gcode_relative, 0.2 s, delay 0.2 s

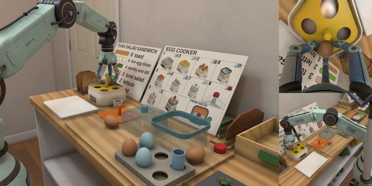R 558 331 89, 1 0 -100, -35 94 0, 47, tips 0 -32 147, 26 16 146, -28 17 147. Base. Camera -43 -716 395, 58 76 -30, 80 -60 0

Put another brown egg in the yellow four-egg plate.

G91 G1 X0.0 Y0.0 Z7.9 A0.0 B0.0 C0.0 S49.7
